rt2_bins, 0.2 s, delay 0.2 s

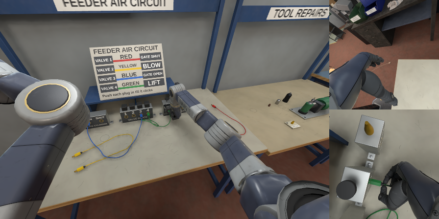R 732 -205 40, 41 54 -73, -14 -76 -64, 0, tips 18 36 105, 19 57 107, 7 44 67, -10 41 60, -22 40 54. L 488 449 334, 7 -1 -100, 58 -81 5, 96, tips 15 12 123, 21 -106 124, 4 -106 125, -13 -107 122, -28 -104 102. Base. Camera 118 -22 601, 75 -20 -63, -25 -97 0

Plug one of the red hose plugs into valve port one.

0 127 128 130 128 128 128 215 128 128 128 128 128 128 128 128 128 128 128 128 128 129 129 128 128 128 128 128 128 0 128 128 128 128 128 128 128 128 128 128 128 128 128 128 128 128 128 128
